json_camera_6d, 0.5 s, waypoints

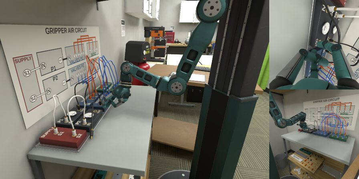R -150 96 880, -69 67 28, -64 -74 21, 27, tips 0 30 107, 16 9 152, -16 9 152. Base. Camera 1350, 0 -93 -36
{"arm": {"position": [-0.150, 0.096, 0.880], "rotation": [-0.344, 0.035, -0.938, -0.637, -0.743, 0.205], "gripper": 0.027, "thumb": [0.000, 0.030, 0.107], "index": [0.016, 0.009, 0.152], "middle": [-0.016, 0.009, 0.152]}, "base": [0.000, 0.000, 0.000]}

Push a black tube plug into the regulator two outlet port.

{"arm": {"position": [-0.159, 0.151, 0.757], "rotation": [-0.670, -0.286, -0.686, -0.488, -0.527, 0.696], "gripper": 0.027, "thumb": [0.000, 0.030, 0.106], "index": [0.016, 0.009, 0.151], "middle": [-0.017, 0.010, 0.152]}, "base": [0.000, 0.000, 0.000]}
